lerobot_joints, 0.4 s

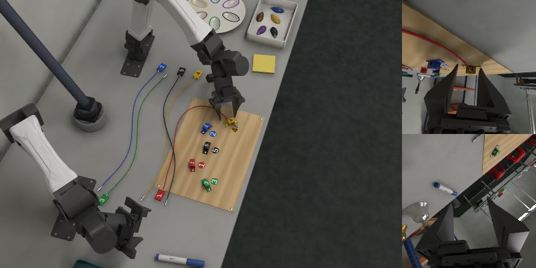R joints -37 -26 133 43 47 -8, 302 -344 132, 71 32 -63, 7 86 51, 75. L joints 20 14 119 13 65 -34, 427 110 20, 33 -57 -75, 88 48 2, 46. Camera 578 -748 1340, -14 50 -86, 97 25 -1
{"right_j1.pos": -37.2, "right_j2.pos": -26.4, "right_j3.pos": 133.0, "right_j4.pos": 43.0, "right_j5.pos": 47.1, "right_j6.pos": -7.8, "right_grip.pos": 100, "left_j1.pos": 20.5, "left_j2.pos": 14.3, "left_j3.pos": 118.6, "left_j4.pos": 12.7, "left_j5.pos": 65.2, "left_j6.pos": -33.6, "left_grip.pos": 61}

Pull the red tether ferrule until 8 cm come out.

{"right_j1.pos": -37.2, "right_j2.pos": -26.4, "right_j3.pos": 133.0, "right_j4.pos": 43.0, "right_j5.pos": 47.1, "right_j6.pos": -7.8, "right_grip.pos": 100, "left_j1.pos": 23.2, "left_j2.pos": 17.5, "left_j3.pos": 111.3, "left_j4.pos": 16.3, "left_j5.pos": 70.9, "left_j6.pos": -26.6, "left_grip.pos": 56}
